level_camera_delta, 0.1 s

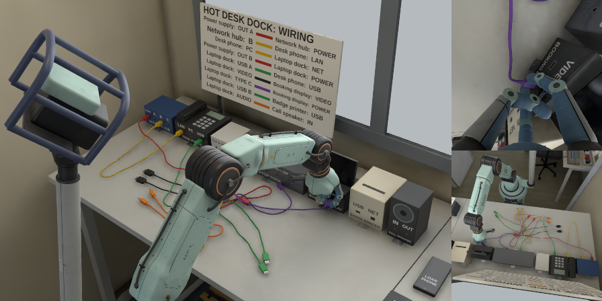R 223 1135 1301, 20 96 19, 66 -28 70, 19, tips 0 28 102, 12 2 147, -11 3 147. Base. Camera 1179, -4 58 81, 100 7 0

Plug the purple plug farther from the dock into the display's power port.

R500500504501505499496t500500500i480500491m520500491 B500500500
